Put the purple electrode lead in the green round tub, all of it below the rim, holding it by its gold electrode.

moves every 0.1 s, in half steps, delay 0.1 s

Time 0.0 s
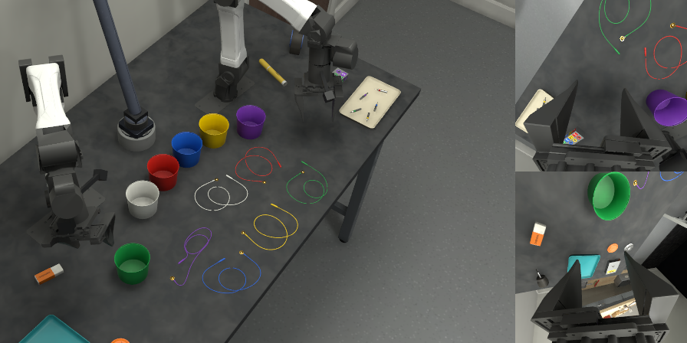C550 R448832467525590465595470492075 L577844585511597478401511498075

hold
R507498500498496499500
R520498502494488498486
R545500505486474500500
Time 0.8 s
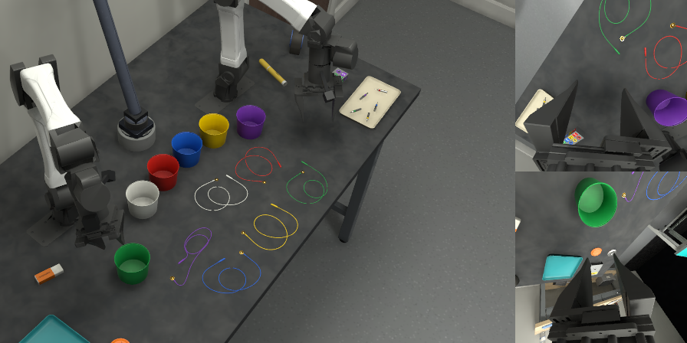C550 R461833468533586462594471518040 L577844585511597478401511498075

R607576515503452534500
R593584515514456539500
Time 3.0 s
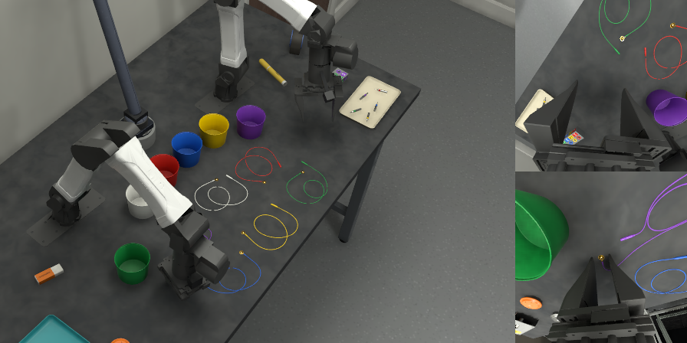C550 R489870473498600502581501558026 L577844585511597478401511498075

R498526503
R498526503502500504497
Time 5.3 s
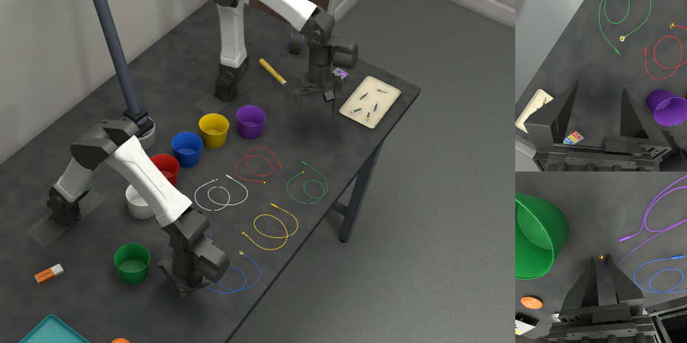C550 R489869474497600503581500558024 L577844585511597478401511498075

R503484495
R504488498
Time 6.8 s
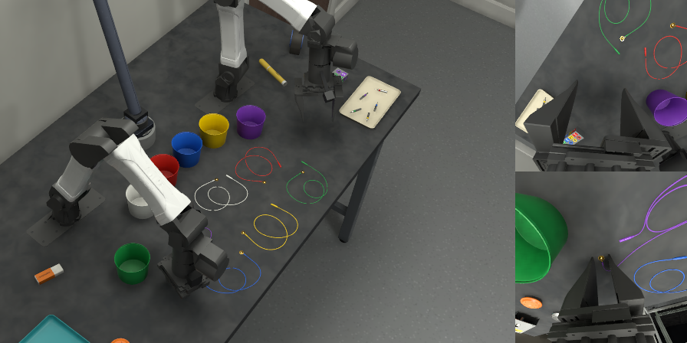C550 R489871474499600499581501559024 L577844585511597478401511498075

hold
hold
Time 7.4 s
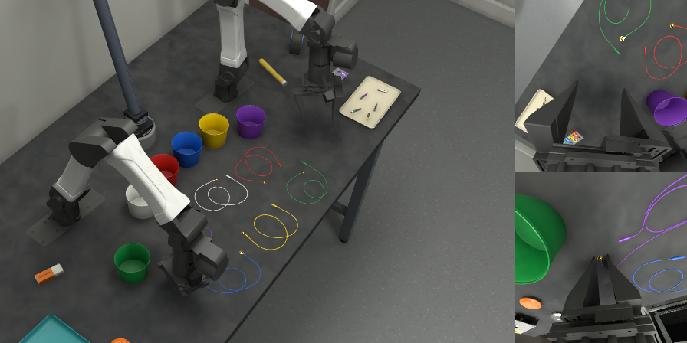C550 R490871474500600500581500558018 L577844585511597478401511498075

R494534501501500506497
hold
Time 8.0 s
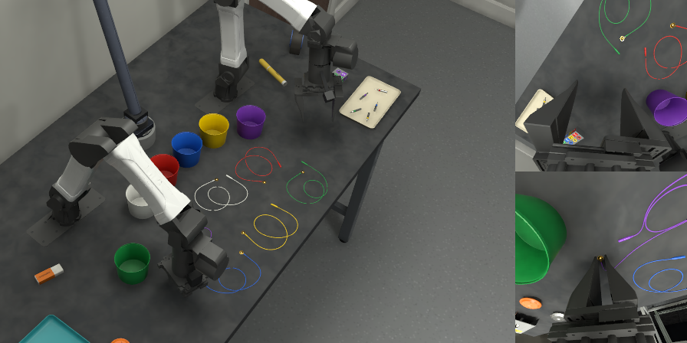C550 R490871474500600500581500558011 L577844585511597478401511498075

R494534501501500506497
hold
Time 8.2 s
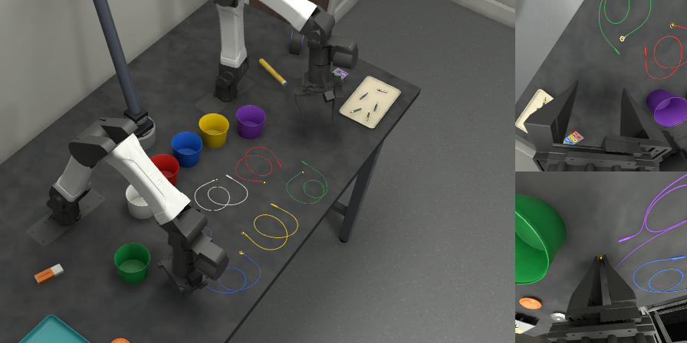C550 R490871474500600500581500558009 L577844585511597478401511498075

hold
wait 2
R494524501499500504496
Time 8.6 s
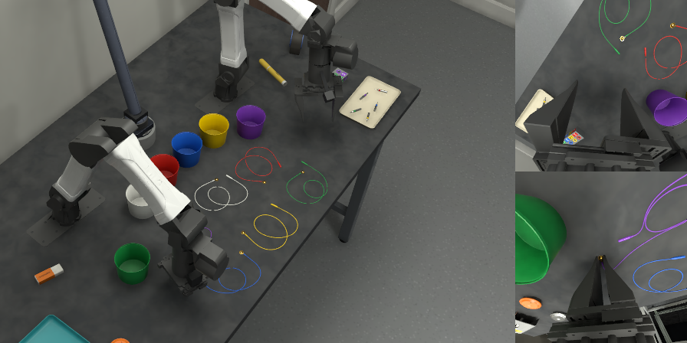C550 R490871474500600500581500558009 L577844585511597478401511498075

R494510501498500503508
R494480501495500494500
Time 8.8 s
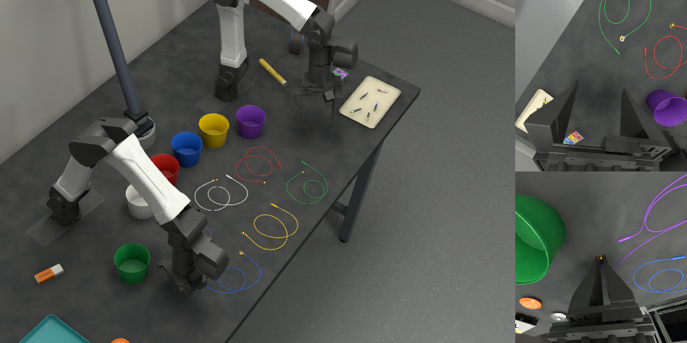C550 R490870474500600499581500558009 L577844585511597478401511498075

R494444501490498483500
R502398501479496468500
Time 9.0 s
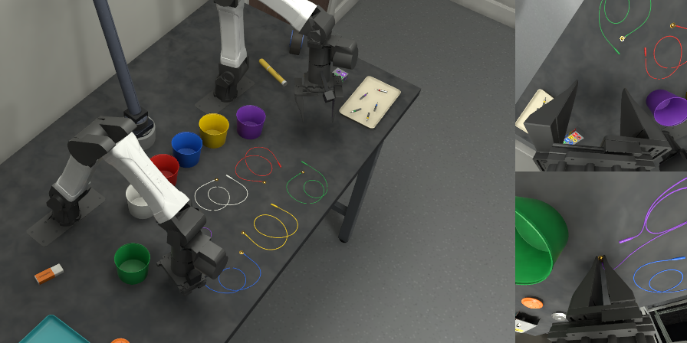C550 R488869475501600499582500558009 L577844585511597478401511498075

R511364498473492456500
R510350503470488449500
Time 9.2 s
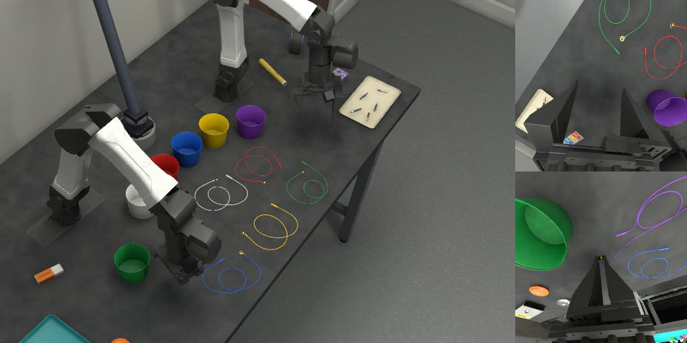C550 R489859475512599492580495559010 L577844585511597478401511498075

R507352510469484451500
R503354517470480456508
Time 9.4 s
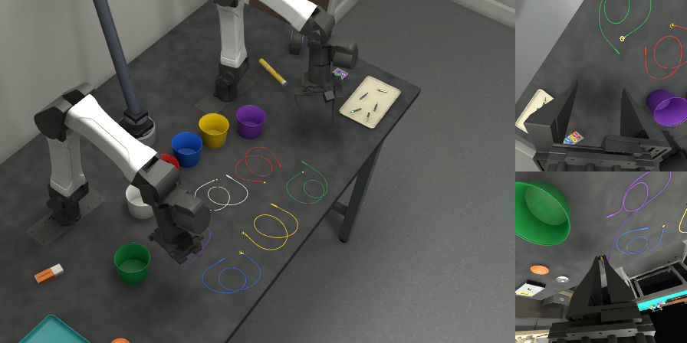C550 R491844474530594483576488564010 L577844585511597478401511498075

R502356518471478462500
R504348518473478469500
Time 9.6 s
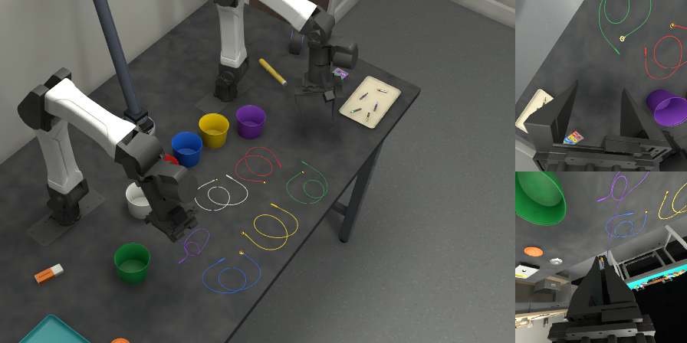C550 R491831476543587476570484570009 L577844585511597478401511498075

R507344517474480471500
R508342520474480474500
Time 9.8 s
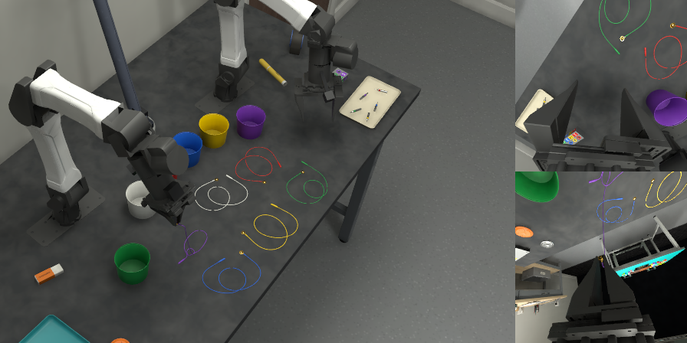C550 R492817477553580472564484575009 L577844585511597478401511498075

R505344521473480473500
R502344521470482469500
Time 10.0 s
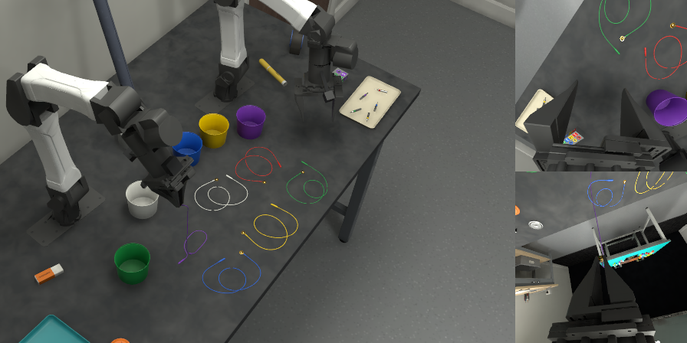C550 R493803479561573470557485581009 L577844585511597478401511498075

R500344520468482462500
R500346520466484458500
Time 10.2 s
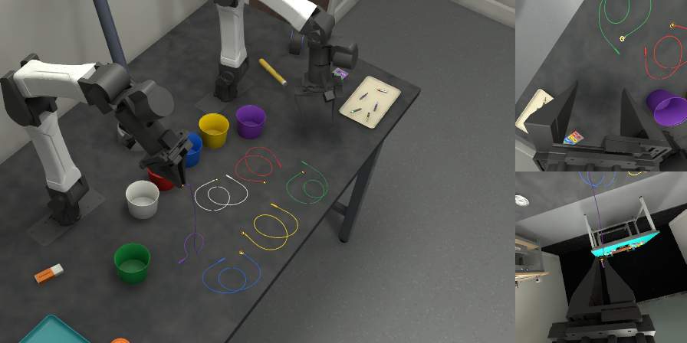C550 R493788480570563467551488585009 L577844585511597478401511498075

R502348518466486458500
R501348516464488457500
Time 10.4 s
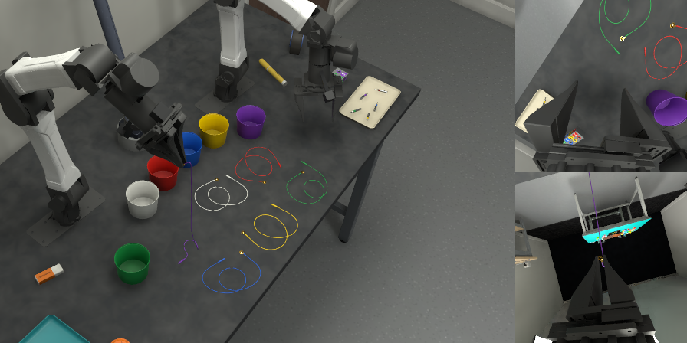C550 R494775482580549465545491589009 L577844585511597478401511498075

R498346513464492454500
R490350507466496451500
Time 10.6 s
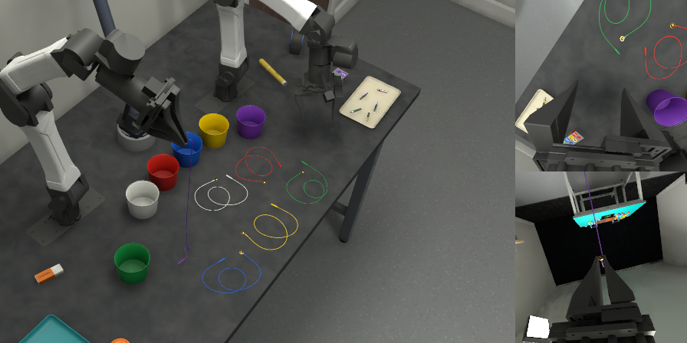C550 R494761483587534463541495591009 L577844585511597478401511498075

R482354502469500451500
R472370497474504454500
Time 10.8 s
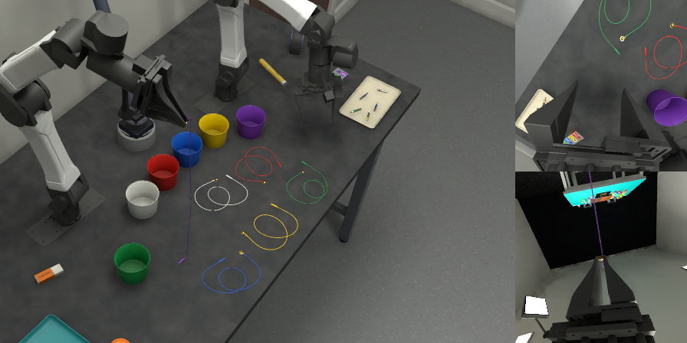C550 R493747484591516461540498592009 L577844585511597478401511498075

R465386494479508458500
R458408490483510466500
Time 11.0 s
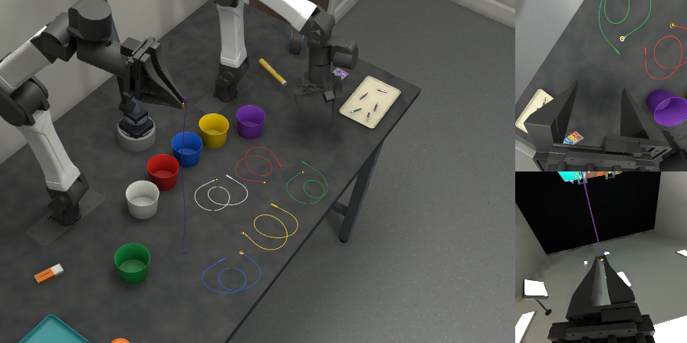C550 R491736484591500459541500591009 L577844585511597478401511498075

R457428489485512472500
R458452490490512483500
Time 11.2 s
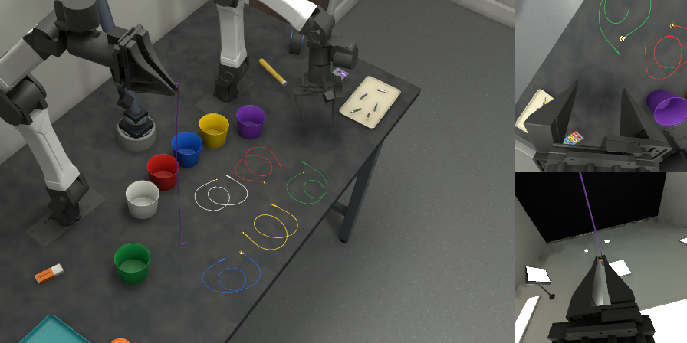C550 R487729482589489457544500590009 L577844585511597478401511498075

R460470491493512490500
R461484489496512495500
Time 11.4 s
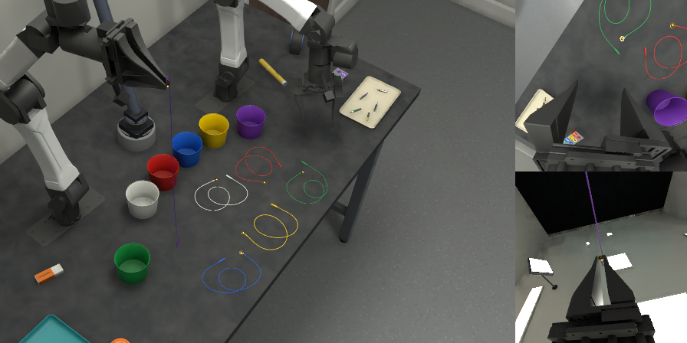C550 R484725482587484454547500588009 L577844585511597478401511498075

R459492488498512496500
R459496488498514499500
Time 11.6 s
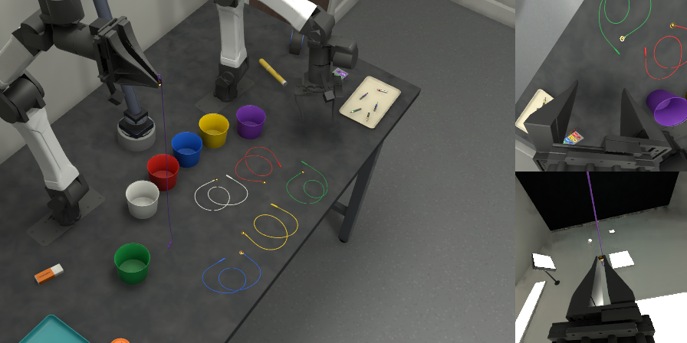C550 R480724481585482451550500587009 L577844585511597478401511498075

R459498488500514500500
R461500489500512500500
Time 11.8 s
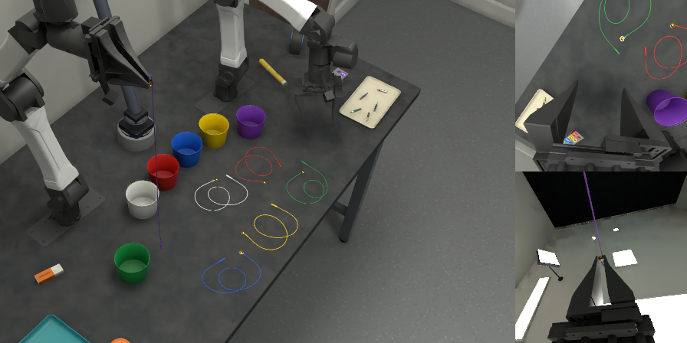C550 R477723479583481447554500584009 L577844585511597478401511498075

R460500487500514500500
R463500491500514500500
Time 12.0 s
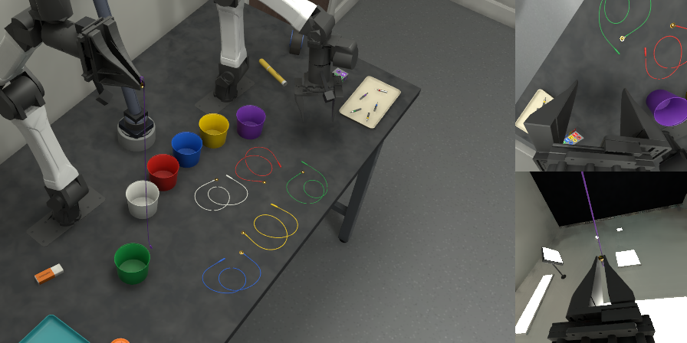C550 R473723478580481443558500582009 L577844585511597478401511498075

R467500494500512500500
R473500496500510500500
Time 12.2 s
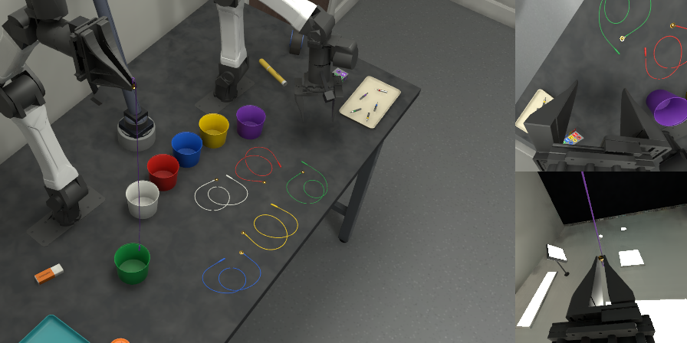C550 R470724477578482440561500579009 L577844585511597478401511498075

R478500497
R484498501498504499500
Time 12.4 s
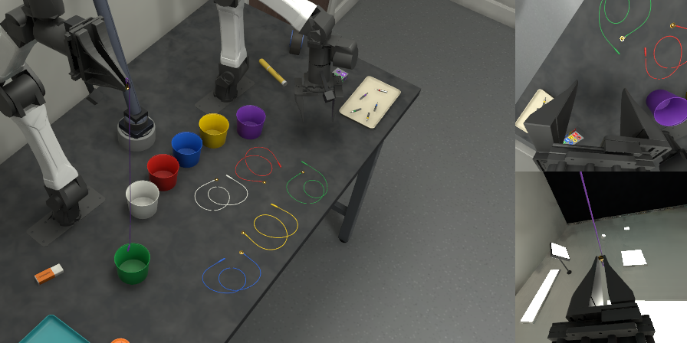C550 R468724476576482438563500577009 L577844585511597478401511498075

hold
hold
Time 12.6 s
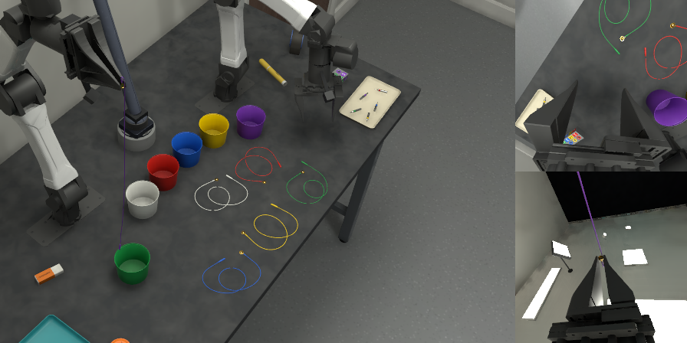C550 R467724476575481437564501577009 L577844585511597478401511498075

hold
hold
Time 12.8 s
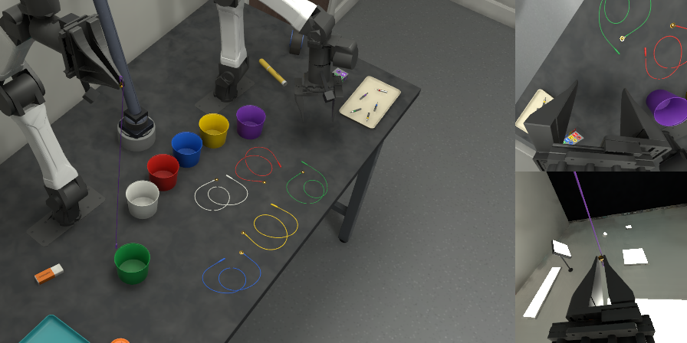C550 R467723477575481437564500576009 L577844585511597478401511498075

hold
hold
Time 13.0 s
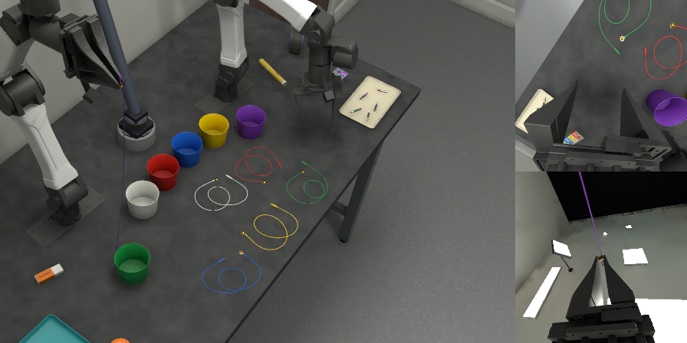C550 R467723477575481437564500576009 L577844585511597478401511498075

hold
hold
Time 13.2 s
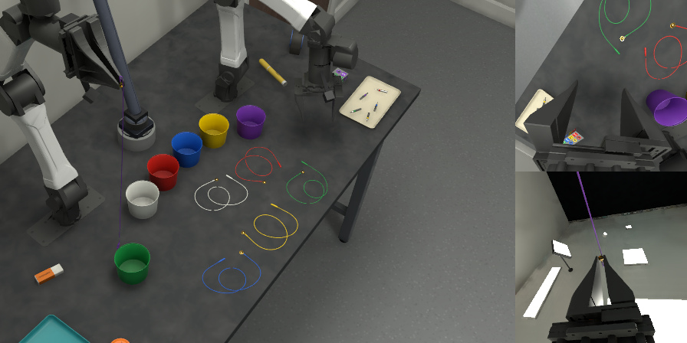C550 R467723477575481437564500576009 L577844585511597478401511498075

hold
hold
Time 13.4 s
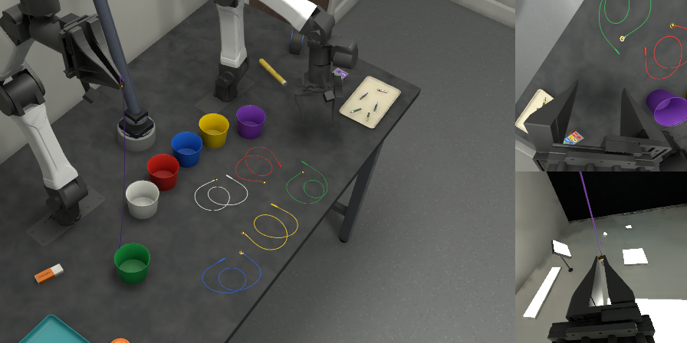C550 R467723477575481437564500576009 L577844585511597478401511498075

hold
hold
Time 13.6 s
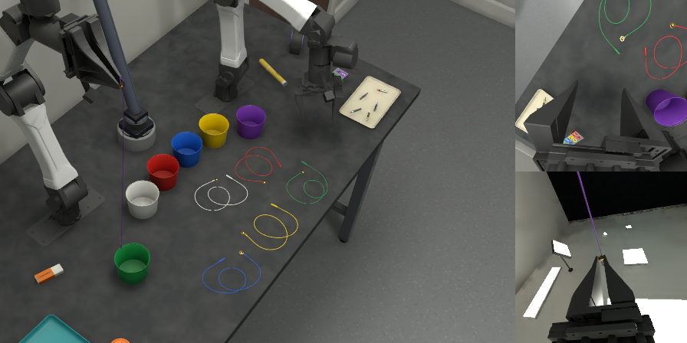C550 R467723477575481437564500576009 L577844585511597478401511498075

hold
hold
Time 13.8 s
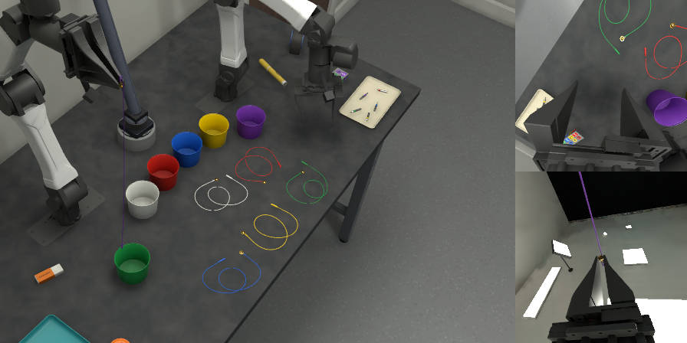C550 R467723477575481437564500576009 L577844585511597478401511498075

hold
hold
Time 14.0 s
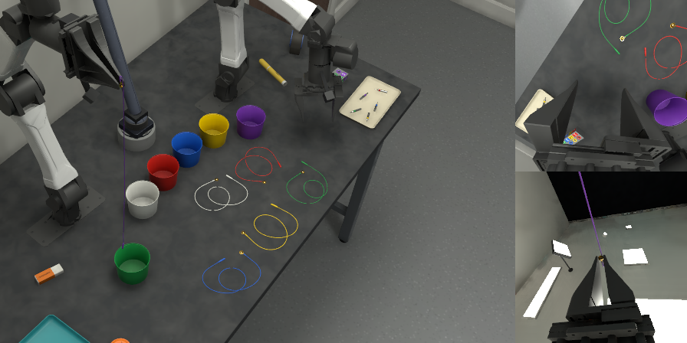C550 R467723477575481437564500576009 L577844585511597478401511498075

hold
hold
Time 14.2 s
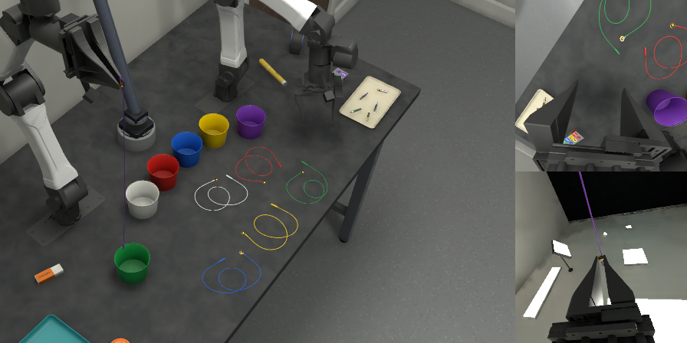C550 R467723477575481437564500576009 L577844585511597478401511498075

hold
hold
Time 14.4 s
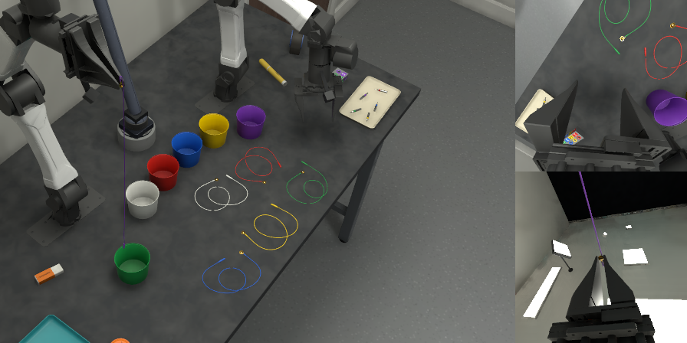C550 R467723477575481437564500576009 L577844585511597478401511498075

hold
hold
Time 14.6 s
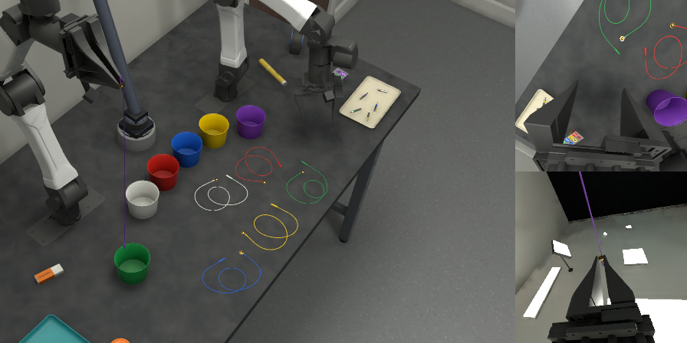C550 R467723477575481437564500576009 L577844585511597478401511498075

hold
hold
